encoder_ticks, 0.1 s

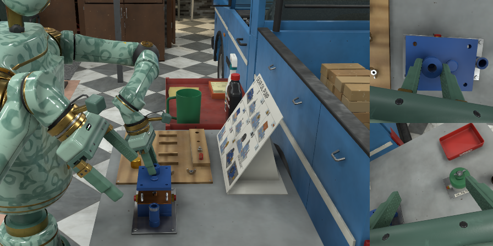R joints -5 61 53 141 120 -127 -98, 352 -431 345, 68 -2 -73, -15 -98 -12, 110. L joints 88 14 -102 114 -150 98 66, 390 -4 116, 31 -5 -95, -17 -99 -1, 31. Torso joints 380. Base. Camera 438 -1152 763, 3 91 -40, 100 -3 1
1993,2742,2651,3649,3416,607,930,110,3053,2204,883,3350,340,3166,2796,31,380,0,0,2048

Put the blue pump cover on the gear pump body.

1992,2741,2651,3649,3416,607,930,110,3047,2204,880,3347,333,3161,2798,0,380,0,0,2048
